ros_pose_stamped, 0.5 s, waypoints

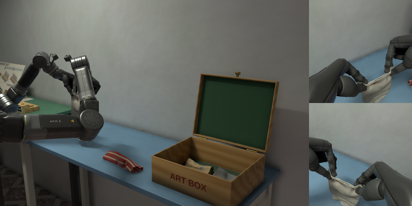R 589 -41 267, -3 44 -90, 100 7 0, 0, tips 14 40 125, 24 50 126, 2 50 126, -10 43 56, -22 42 51. L 590 54 266, -3 -43 -90, -100 7 0, 0, tips 15 -39 126, 26 -48 125, 9 -51 127, -10 -43 56, -22 -42 51. Base. Camera -374 -1277 615, 74 62 -25, 64 -77 -1
right_pose: {position: {x: 0.5891, y: -0.0408, z: 0.2668}, orientation: {x: -0.665, y: -0.712, z: -0.154, w: 0.164}}
right_gripper: {position: 0.0000}
right_thumb: {thumb_x: 0.0136, thumb_y: 0.0404, thumb_z: 0.1249}
right_index: {index_x: 0.0240, index_y: 0.0499, index_z: 0.1256}
right_middle: {middle_x: 0.0025, middle_y: 0.0498, middle_z: 0.1259}
right_ring: {ring_x: -0.0101, ring_y: 0.0431, ring_z: 0.0559}
right_little: {little_x: -0.0218, little_y: 0.0421, little_z: 0.0510}
left_pose: {position: {x: 0.5900, y: 0.0542, z: 0.2663}, orientation: {x: 0.664, y: -0.713, z: 0.152, w: 0.164}}
left_gripper: {position: 0.0000}
left_thumb: {thumb_x: 0.0154, thumb_y: -0.0386, thumb_z: 0.1259}
left_index: {index_x: 0.0255, index_y: -0.0478, index_z: 0.1249}
left_middle: {middle_x: 0.0085, middle_y: -0.0508, middle_z: 0.1270}
left_ring: {ring_x: -0.0101, ring_y: -0.0428, ring_z: 0.0556}
left_little: {little_x: -0.0219, little_y: -0.0417, little_z: 0.0505}
base: {forward: 0.0000, left: 0.0000, turn_left: 0.000}

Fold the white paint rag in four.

right_pose: {position: {x: 0.5983, y: -0.0406, z: 0.2626}, orientation: {x: -0.665, y: -0.712, z: -0.154, w: 0.164}}
right_thumb: {thumb_x: 0.0178, thumb_y: 0.0652, thumb_z: 0.1140}
right_index: {index_x: 0.0200, index_y: 0.0374, index_z: 0.1201}
right_middle: {middle_x: 0.0052, middle_y: 0.0381, middle_z: 0.1192}
right_ring: {ring_x: -0.0102, ring_y: 0.0428, ring_z: 0.0559}
right_little: {little_x: -0.0215, little_y: 0.0420, little_z: 0.0510}
left_pose: {position: {x: 0.5987, y: 0.0544, z: 0.2619}, orientation: {x: 0.664, y: -0.713, z: 0.151, w: 0.164}}
left_thumb: {thumb_x: 0.0176, thumb_y: -0.0659, thumb_z: 0.1150}
left_index: {index_x: 0.0200, index_y: -0.0366, index_z: 0.1204}
left_middle: {middle_x: 0.0046, middle_y: -0.0374, middle_z: 0.1198}
left_ring: {ring_x: -0.0102, ring_y: -0.0431, ring_z: 0.0553}
left_little: {little_x: -0.0214, little_y: -0.0414, little_z: 0.0509}
